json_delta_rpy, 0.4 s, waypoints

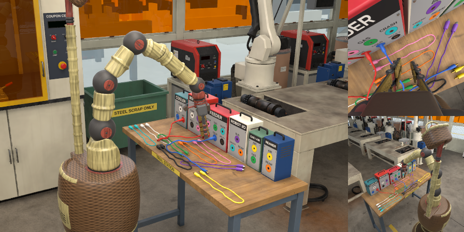R 598 -48 120, 18 -6 -98, -42 -91 -2, 27. Base. Camera -619 -1742 958, 49 81 -34, 86 -51 1

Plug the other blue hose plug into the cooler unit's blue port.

{"arm": {"position": {"x": -52.9, "y": -59.5, "z": 1.1}, "rotation": {"roll": 0.9, "pitch": -0.1, "yaw": -26.0}}, "base": {"forward": -0.1, "left": 0.0, "turn_left": 0.0}}
